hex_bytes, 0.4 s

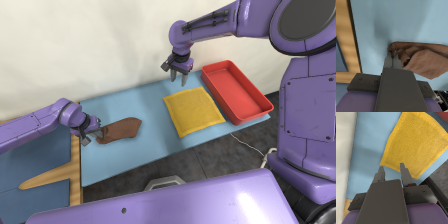R 50 457 458, 0 100 0, 85 0 -53, 44. L -320 585 240, 7 100 2, 94 -7 32, 6. Base. Head -10 58. Camera 1380, 0 85 53, 100 0 0

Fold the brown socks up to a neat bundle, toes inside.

8008008008008008008717FB87B689800800800F05800800800800800
